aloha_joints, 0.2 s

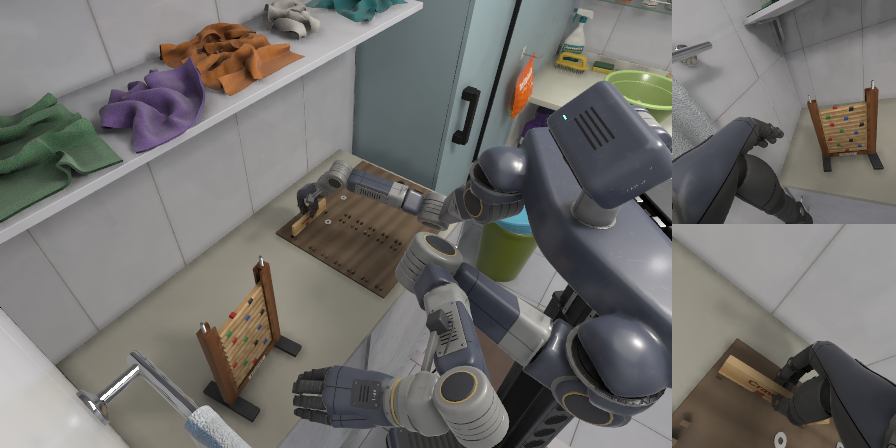R joints 76 44 -52 68 23 -62 18, 474 -607 850, 0 0 -100, 72 -69 0, 6, tips 15 36 124, 24 56 126, 7 57 125, -10 40 59, -21 40 54. L joints -43 99 63 115 -53 -116 -61, 465 166 1199, 15 -35 -92, -95 19 -22, 96, tips 15 12 123, 21 -106 124, 4 -106 125, -13 -107 122, -28 -104 102. Torso joints 608. Base. Camera 505 461 1852, -8 -71 -70, -99 11 0
[-0.749, 1.733, 1.107, 2.010, -0.929, -2.020, -1.073, 1.00, 0.015, 0.012, 0.123, 0.021, -0.106, 0.124, 0.004, -0.106, 0.125, -0.013, -0.107, 0.122, -0.028, -0.104, 0.102, 1.324, 0.771, -0.914, 1.188, 0.405, -1.078, 0.313, 0.06, 0.015, 0.036, 0.124, 0.024, 0.056, 0.126, 0.007, 0.057, 0.125, -0.010, 0.040, 0.059, -0.021, 0.040, 0.054, 0.608, 0.000, 0.000, 0.000]

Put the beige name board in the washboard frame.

[-0.748, 1.733, 1.108, 2.010, -0.928, -2.020, -1.074, 1.00, 0.015, 0.012, 0.123, 0.021, -0.106, 0.124, 0.004, -0.106, 0.125, -0.013, -0.107, 0.122, -0.028, -0.104, 0.102, 1.334, 0.790, -0.934, 1.337, 0.407, -1.207, 0.369, 0.00, 0.016, 0.047, 0.121, 0.022, 0.050, 0.124, 0.006, 0.052, 0.123, -0.010, 0.041, 0.058, -0.021, 0.040, 0.053, 0.608, 0.000, 0.000, 0.000]
